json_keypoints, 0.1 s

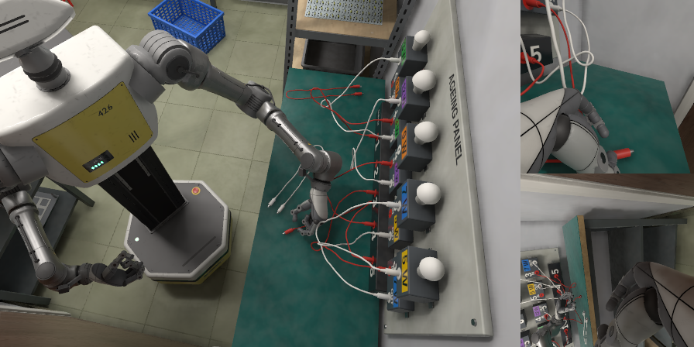R 265 -158 868, 14 94 31, 70 13 -70, 10, tips 17 32 122, 18 70 123, 7 47 80, -11 43 71. L 530 285 837, -23 -63 -74, -94 34 0, 11, tips 17 -32 122, 18 -70 124, 7 -47 80, -11 -44 71. Base. Camera 693 -6 1868, -34 29 -90, 69 72 -2
{"right": {"points": [248.6, -270.7, 829.9, 254.7, -160.0, 878.2, 276.1, -156.1, 857.0], "thumb": [16.6, 31.8, 122.2], "index": [18.0, 69.9, 123.2], "middle": [6.8, 46.9, 79.9], "ring": [-10.6, 43.4, 71.2]}, "left": {"points": [557.6, 360.6, 925.6, 515.7, 290.3, 836.5, 544.7, 279.7, 836.5], "thumb": [16.5, -31.6, 122.2], "index": [17.8, -70.2, 123.9], "middle": [7.1, -47.1, 79.6], "ring": [-10.8, -43.9, 70.9]}, "base": [0.0, 0.0, 0.000]}

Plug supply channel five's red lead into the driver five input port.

{"right": {"points": [248.6, -270.9, 829.8, 254.7, -160.2, 878.2, 276.0, -156.3, 857.0], "thumb": [16.8, 32.0, 122.2], "index": [17.9, 69.6, 123.1], "middle": [6.6, 46.9, 79.6], "ring": [-10.6, 43.9, 71.2]}, "left": {"points": [550.8, 341.8, 910.2, 508.5, 271.7, 821.1, 537.7, 260.9, 821.1], "thumb": [16.1, -31.8, 122.2], "index": [17.9, -70.5, 123.0], "middle": [7.1, -47.2, 79.8], "ring": [-10.8, -44.0, 70.8]}}
